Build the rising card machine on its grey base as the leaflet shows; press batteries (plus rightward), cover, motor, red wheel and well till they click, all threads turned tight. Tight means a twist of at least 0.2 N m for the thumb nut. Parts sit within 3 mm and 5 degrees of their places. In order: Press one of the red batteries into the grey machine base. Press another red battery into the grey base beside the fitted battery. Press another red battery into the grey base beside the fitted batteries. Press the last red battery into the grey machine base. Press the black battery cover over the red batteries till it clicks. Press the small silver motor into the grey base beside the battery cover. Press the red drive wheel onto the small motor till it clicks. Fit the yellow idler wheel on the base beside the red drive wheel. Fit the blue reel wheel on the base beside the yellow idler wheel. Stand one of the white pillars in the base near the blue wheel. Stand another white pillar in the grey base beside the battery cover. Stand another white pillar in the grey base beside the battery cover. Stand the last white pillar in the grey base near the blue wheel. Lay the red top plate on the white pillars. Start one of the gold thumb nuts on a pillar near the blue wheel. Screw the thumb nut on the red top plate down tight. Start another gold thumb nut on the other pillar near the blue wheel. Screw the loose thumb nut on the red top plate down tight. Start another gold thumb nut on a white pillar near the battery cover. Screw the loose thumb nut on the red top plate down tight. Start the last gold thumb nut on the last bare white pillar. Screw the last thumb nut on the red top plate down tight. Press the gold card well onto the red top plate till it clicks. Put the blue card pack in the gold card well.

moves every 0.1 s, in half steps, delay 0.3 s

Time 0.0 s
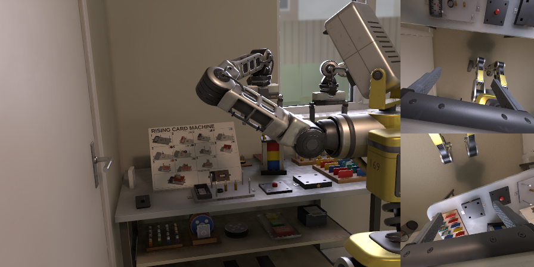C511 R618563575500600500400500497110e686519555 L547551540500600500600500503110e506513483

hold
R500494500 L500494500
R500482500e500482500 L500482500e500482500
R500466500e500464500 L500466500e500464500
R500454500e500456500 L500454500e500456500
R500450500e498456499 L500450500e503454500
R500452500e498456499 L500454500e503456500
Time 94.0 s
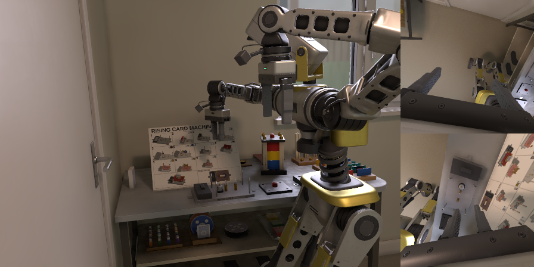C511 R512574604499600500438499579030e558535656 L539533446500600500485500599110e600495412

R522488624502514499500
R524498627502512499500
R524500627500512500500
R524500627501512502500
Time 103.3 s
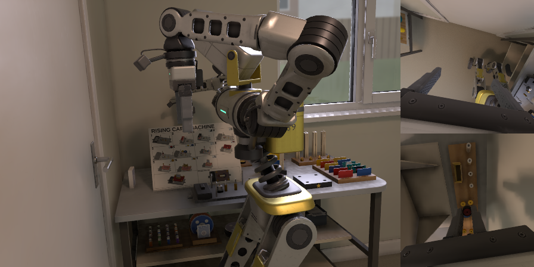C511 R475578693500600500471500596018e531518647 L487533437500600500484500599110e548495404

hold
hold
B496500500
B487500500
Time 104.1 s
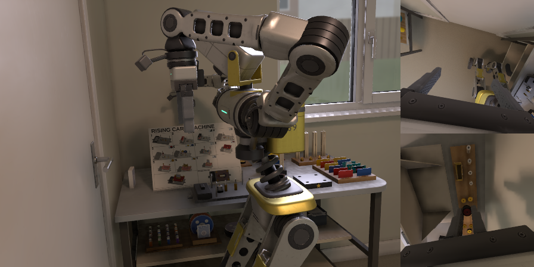C511 R477572693501600500471500596018e533518647 L488533438500600500484500599110e550495404

B440500498
B440500498
B442500499
B448500499
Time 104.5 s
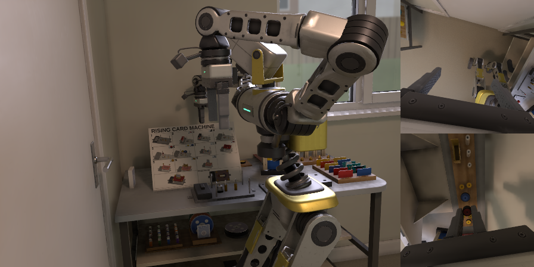C511 R498572697500600500471500596018e554518650 L509533441500600500485500599110e570495407

B457500499
R497500500500500500500 B468500499
B481500499
hold
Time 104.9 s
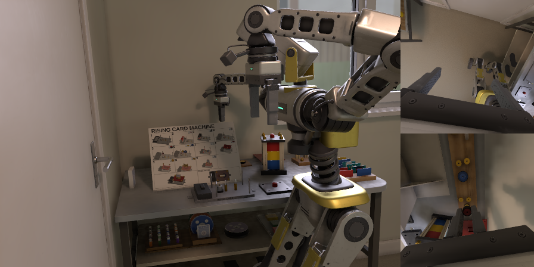C511 R525572701500600500472500596018e580518654 L534532445500600500485500599110e595495411

hold
hold
hold
hold
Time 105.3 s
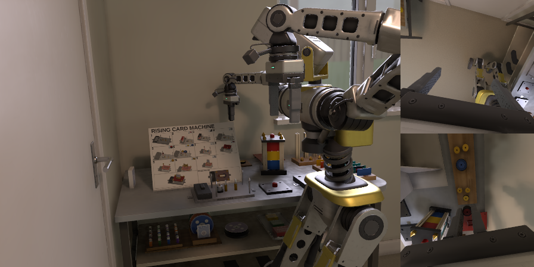C511 R535572703500600500472500596018e590518656 L544532447500600500486500599110e604495412

hold
hold
R498478491505500506500
R495458476510500513500
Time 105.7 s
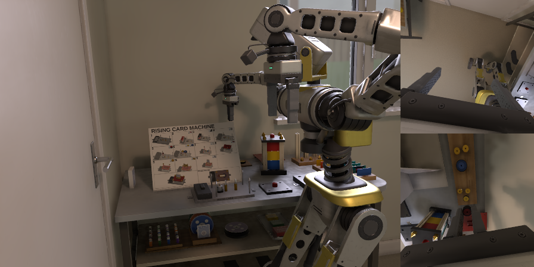C511 R534572703500600500472500596018e589518656 L543532447500600500485500599110e604495412

R489454443508500517500
R481464409502500519500
R475480388497500515500
R475494378491498512500e539500485
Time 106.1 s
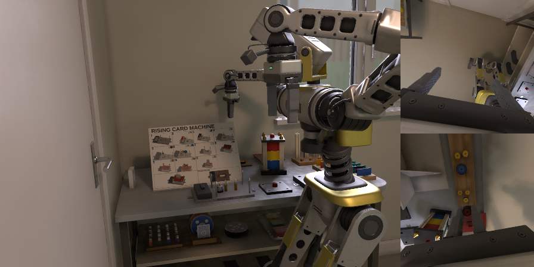C511 R533566699494600505472494596018e594516654 L543532447500600500485500599110e604495412

R472500375490498510500
R472500375489498509500
R472500375486498505500
R472502375487498503500
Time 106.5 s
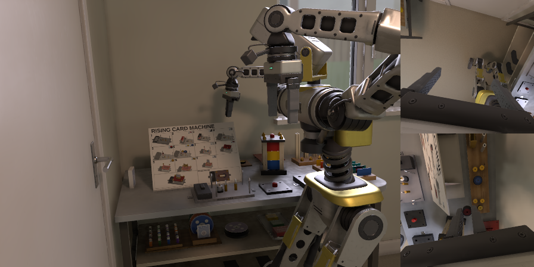C511 R528562674483599503472493596018e605513650 L543533447500600500485500599110e604495412

R472502375486498495500
R472500375489498489500e443506524
R472500375491498485500
R472502378493500485500
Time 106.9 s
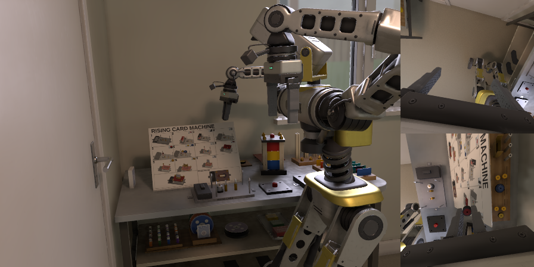C511 R522562647480598495471499596018e606512649 L543532447500600500485500599110e604495412

R474506384496500488500
R476508393497498492500
R479532407501498492500
R482572421504500489500
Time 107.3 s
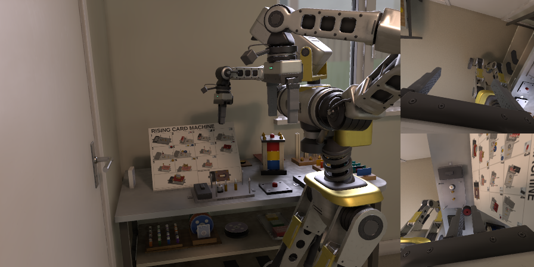C511 R516562620491599490471507596018e590514655 L543532447500600500485500599110e604495412

R485602438509502488500
R491614459513500490500
R495620474511498494500
R498624481507500500500
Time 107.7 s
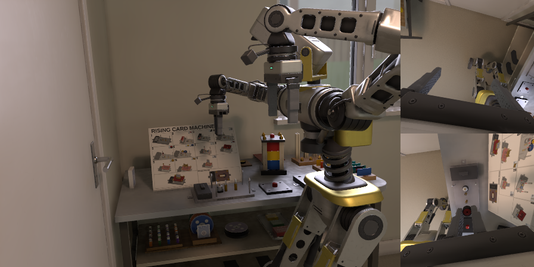C511 R512574601498600491471508595018e563533657 L543532447500600500485500599110e604495412

R499620488502500503500
R498612494502498503500
R499592498502500503500
R500566500501500504500
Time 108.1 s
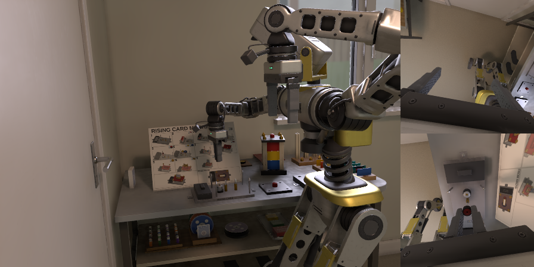C511 R511600595502600499472502596018e553552653 L543532447500600500485500599110e604495412

R500538500
R500514500
hold
hold
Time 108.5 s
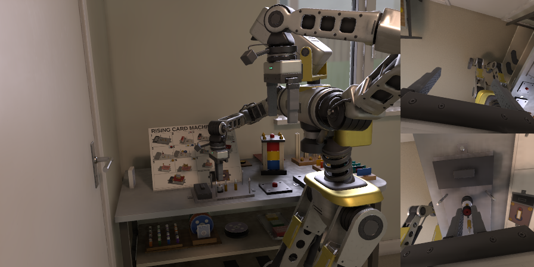C511 R511618595500600500471500596018e555558651 L543532447500600500485500599110e604495412

hold
hold
hold
R497500500
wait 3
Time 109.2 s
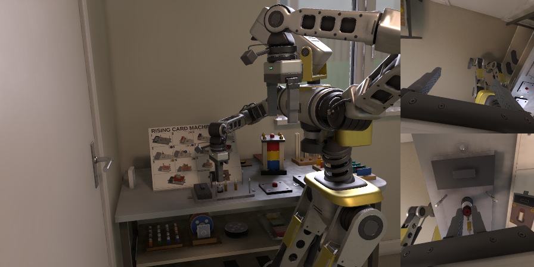C511 R511619595500600500471500596018e555559651 L543532447500600500485500599110e604495412

R500506500
R500514500
R502520499e500502500
R503522500e499502498
R500522500500500500500e499504498
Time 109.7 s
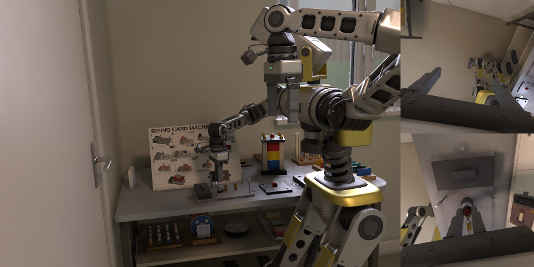C511 R511620594500600500471500596018e555559651 L543532447500600500485500599110e604495412

R500520500e499508496
R500520500
hold
hold
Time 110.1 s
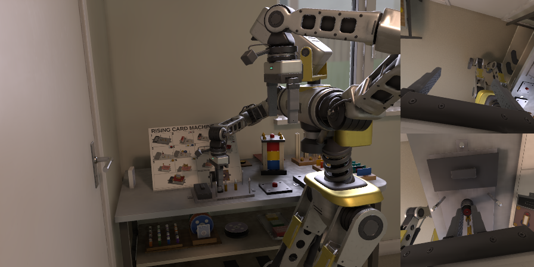C511 R511623594500600500471500596018e555560651 L543532447500600500485500599110e604495412

R500520500
R500518500
R500508500
R500498500
R500496500
hold
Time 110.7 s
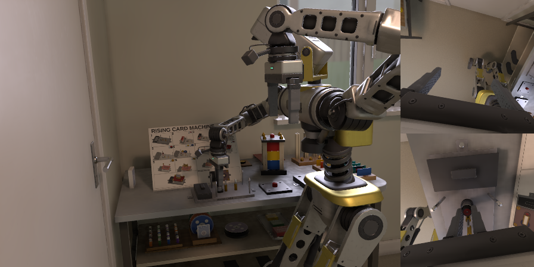C511 R511623594500600500471500596018e555560651 L543533447500600500485500599110e604495412

hold
hold
R500494500500500500510
R500494500500500500508
hold
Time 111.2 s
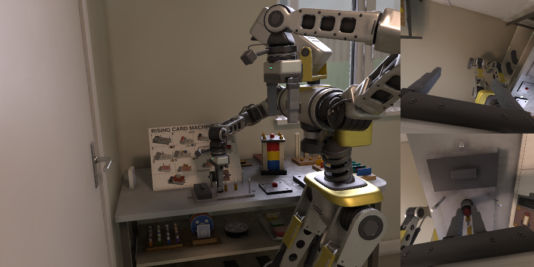C511 R511623595500600500471500596018e555560651 L543532447500600500485500599110e604495412

R500500500
R500488500
R500464500
R501432502
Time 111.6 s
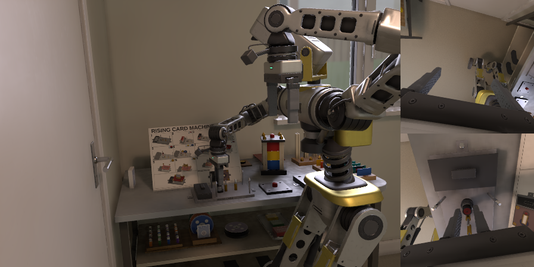C511 R511622595500600500471500596026e555559651 L543532447500600500485500599110e604495412

R501402504
R502382509
R505374514
R510374523502500499520
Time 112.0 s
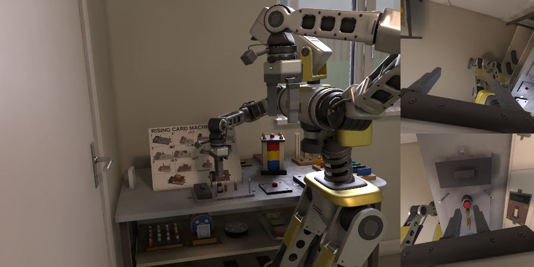C511 R511611595500600500471500596026e555556652 L543532447500600500485500599110e604495412

R512376531
R515384546
R523394566499500498500
R528418579e602388515
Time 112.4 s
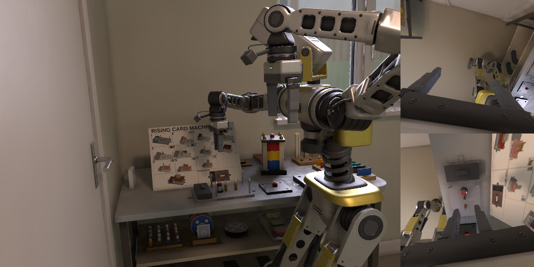C511 R512584599499600500471499596045e555546654 L543533447500600500485500599110e604495412

R529452584e620394501
R530476588
R534488600
R541494615
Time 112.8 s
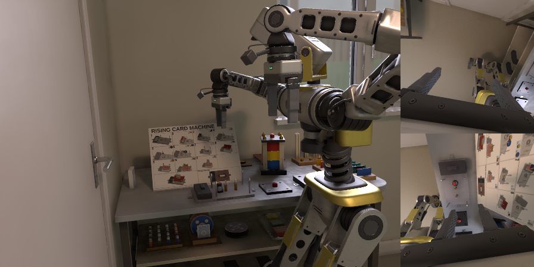C511 R517563613500600500471500596046e569527658 L543533447500600500485500599110e604495412

R544498623
R542500624
R542500624
R542500624e533506490
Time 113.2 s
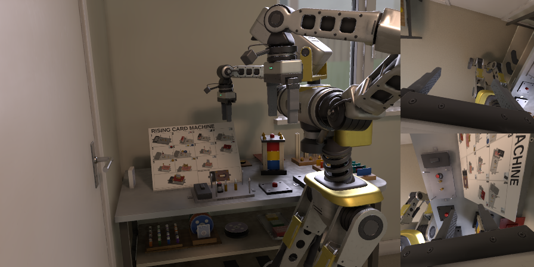C511 R525561637500600499471501596046e593513653 L543532447500600500485500599110e604495412

R541502622e518510497
R541504622e506508501
R540520618e498510504
R537544610e490518510
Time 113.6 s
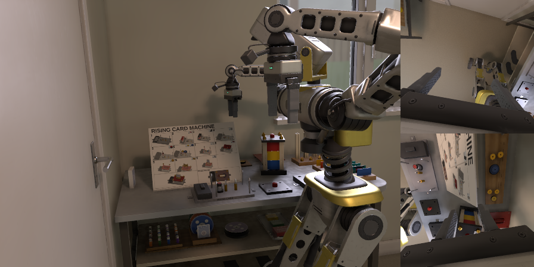C511 R535561664499600499471501596046e605512649 L543532447500600500485500599110e604495412

R531574592
R523600573
R515616552
R508624537
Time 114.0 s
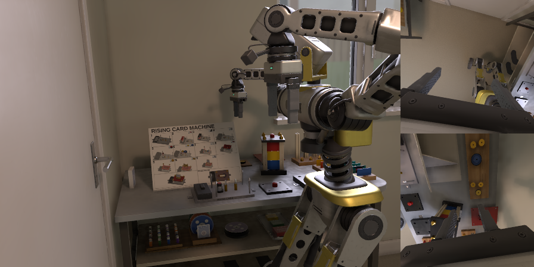C511 R544568689499600499472501596046e605515650 L543532447500600500485500599110e604495412

R504628525e477540515
R501628517
R499624511
R499616506
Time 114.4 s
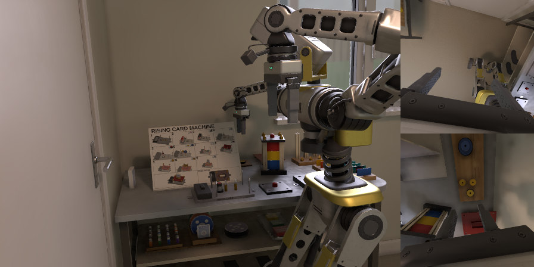C511 R548594699500600499472501596046e602521653 L543532447500600500485500599110e604495412

R500592503
R498562501
R500532500
hold
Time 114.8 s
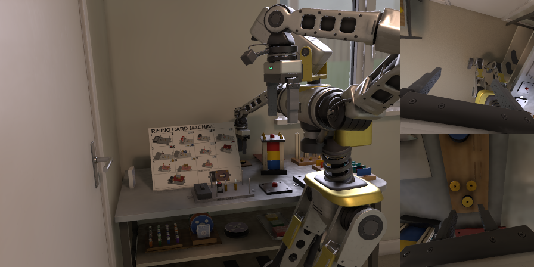C511 R548620702500600499471501596046e594529657 L543532447500600500485500599110e604495412

hold
R499512498
R499524498e496514501
R499526498e491514502
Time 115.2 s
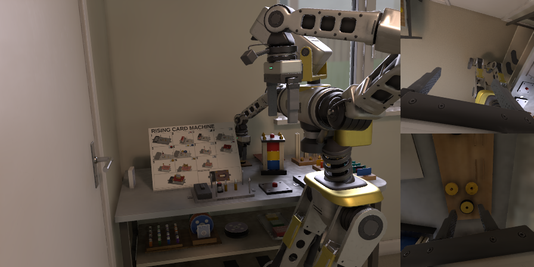C511 R548626702500600500471500596046e590532658 L543532447500600500485500599110e604495412

R500520500
hold
R500502500
hold
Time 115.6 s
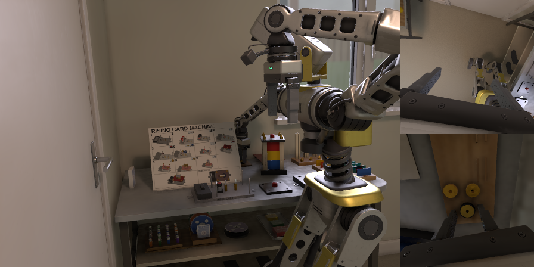C511 R548631702500600500471500596046e588534658 L543532447500600500485500599110e604495412

R501500502500500500460
R500500500500500500460
R500500500500500500460
hold
hold
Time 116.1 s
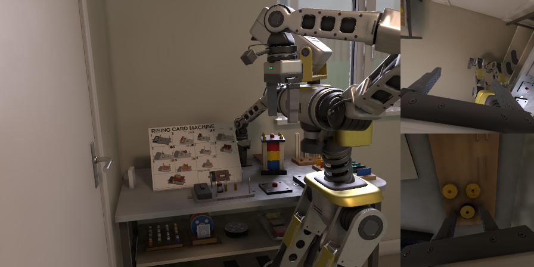C511 R548631702500600500471500596041e588534658 L543532447500600500485500599110e604495412

hold
R500474500
R499444498
R499414496
R499392496e546468487
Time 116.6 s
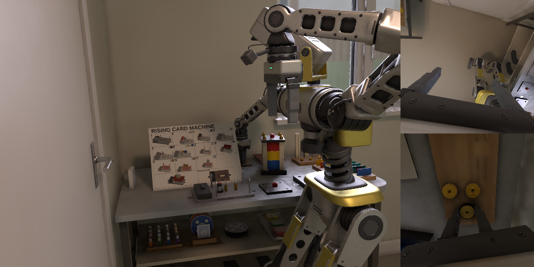C511 R548631702500600500471500596032e587534658 L543532447500600500485500599110e604495412

R500378493e545468486
R496374488e536464485
R494372482e529466485
R493374475
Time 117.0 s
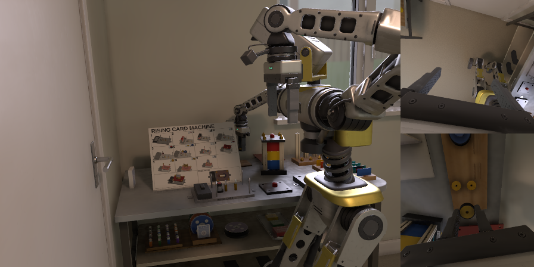C511 R548610701500600500471500596032e596528656 L543533447500600500485500599110e604495412

R490376465
R486382453
R480396432
R474414414e513476487
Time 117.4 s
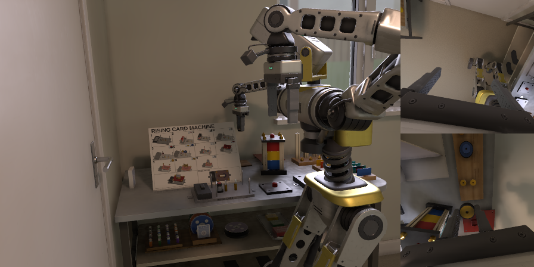C511 R547582697500600501471499596032e603520653 L543533447500600500485500599110e604495412

R468446393e513488490
R464476381
R464494374
R463500372
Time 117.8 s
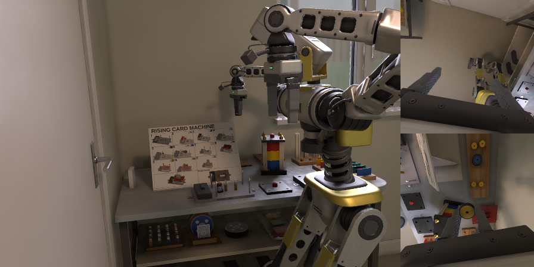C511 R542560681500600501471499596032e606513649 L543532447500600500485500599110e604495412

R461502371
R461502371
R463502370
R463504370e425514527
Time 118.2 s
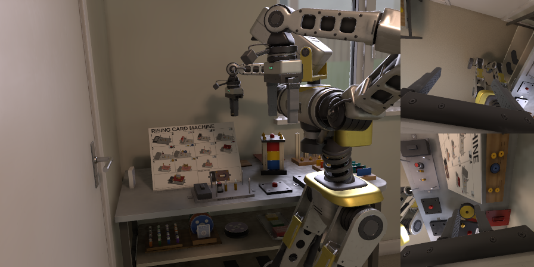C511 R534559654500600501471499596032e606511648 L543532447500600500485500599110e604495412

R463510372
R465520378
R472538398
R478556419
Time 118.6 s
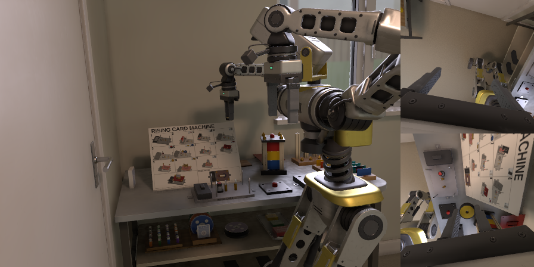C511 R526559626500600502471499596032e595511652 L543532447500600500485500599110e604495412

R482572433
R485594444
R487614454
R490624467
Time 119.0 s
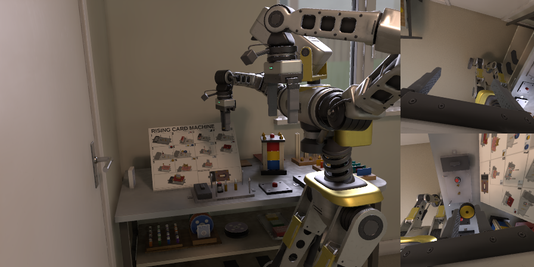C511 R520569606500600501471499596032e571522657 L543532447500600500485500599110e604495412

R493624478
R496620485
R500608493
R500582497
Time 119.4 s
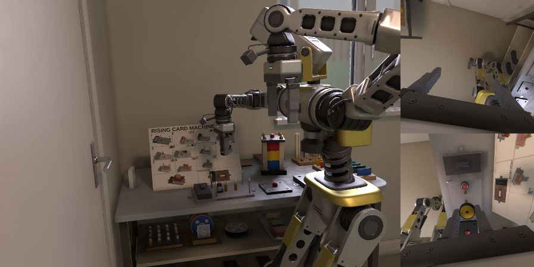C511 R518594597501600500471500596032e559542656 L543532447500600500485500599110e604495412

R500552500
R500524500
hold
hold
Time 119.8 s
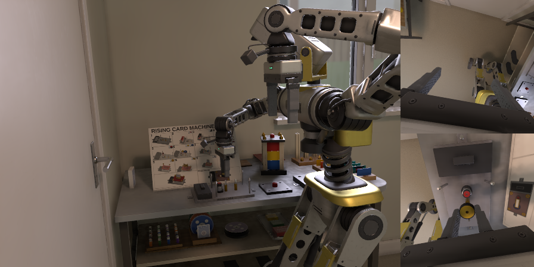C511 R517615595500600500471500596032e559553654 L543532447500600500485500599110e604495412

R498506501
R498514501
R500520500
R501522502
R500524500
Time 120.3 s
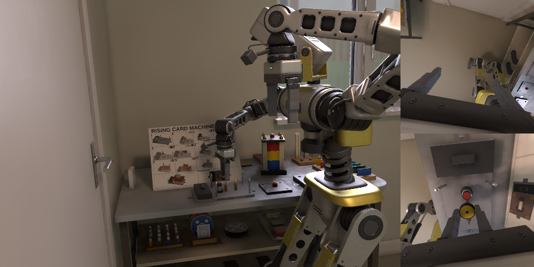C511 R517617595500600500471500596032e559554654 L543532447500600500485500599110e604495412

R500522500
R500512500
hold
hold
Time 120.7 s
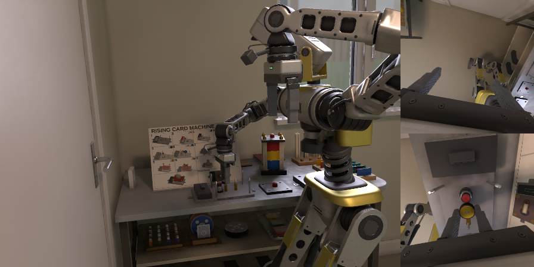C511 R518622596500600500471500596032e559556653 L543533447500600500485500599110e604495412

R500502500500500500510
R500502500500500500509
R500500500
hold
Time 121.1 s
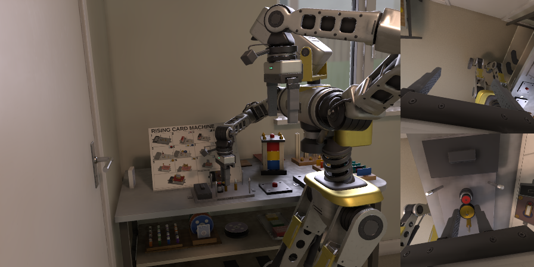C511 R517623595500600500471500596032e559557653 L543532447500600500485500599110e604495412

R500488500
R500466500
R498436501
R500408503499500498500
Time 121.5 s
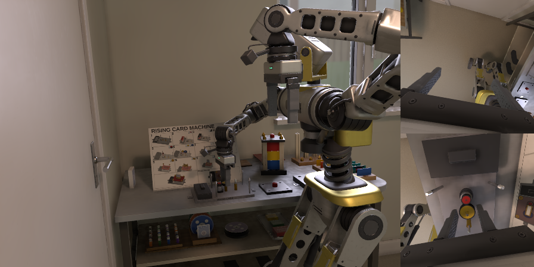C511 R517623595500600500471500596041e559557653 L543532447500600500485500599110e604495412

R501390504496500495500
R502382509496500495500
R501380514496500498523
R503380520494500499500
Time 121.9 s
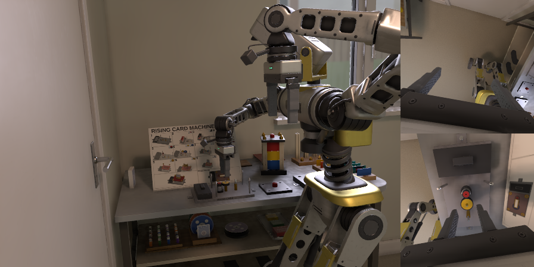C511 R517610596500600500471500596041e559550655 L543532447500600500485500599110e604495412

R506382531493500500500e546406507
R508388547492500503500e578384500
R511412570494500505500e608386490
R515446595493500508500e624412478
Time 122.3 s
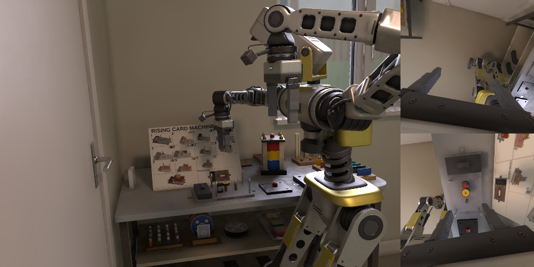C511 R518584599501600496471504596064e562536657 L543533447500600500485500599110e604495412

R516476613496500511500
R520492621500500513500
R520498621503500513500
R518500622507502515500
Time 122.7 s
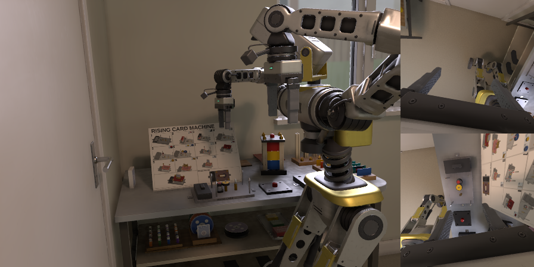C511 R520565614498600491471508595064e584513655 L543533447500600500485500599110e604495412

R518502622510502513500
R518500622512500509500
R518500622511500501500
R519500624512500496500
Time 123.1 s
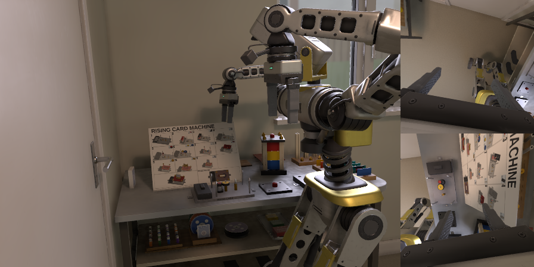C511 R524564640487599492471504596064e604509649 L543533447500600500485500599110e604495412

R518502622511500491500e480510513
R517502621510500490500
R516510616506500488500
R516522609503500485500
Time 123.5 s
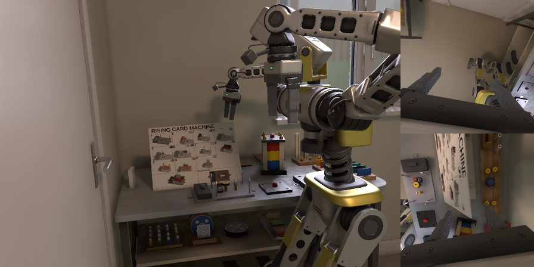C511 R529564667484599499471496596064e607510648 L543532447500600500485500599110e604495412

R511532583499500483500
R505536546496500485500
R501530517497500490500
R498514504498500494500
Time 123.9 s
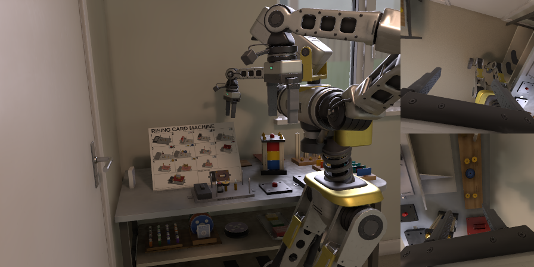C511 R533566693492600503471495596064e598513652 L543532447500600500485500599110e604495412

hold
hold
hold
B505500500
